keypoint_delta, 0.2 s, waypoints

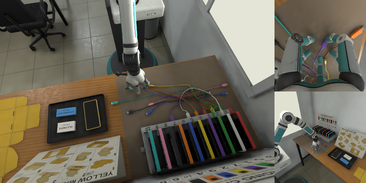R -13 756 353, 8 99 -9, 89 -4 46, 61, tips 0 -39 147, 37 -12 146, 23 31 147, -23 31 147, -37 -11 146. Base. Camera 1599, -2 92 39, 100 2 0

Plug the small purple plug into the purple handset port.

R501505499496500500505500502i500500500m501500500r499501500l499500501 B500500500
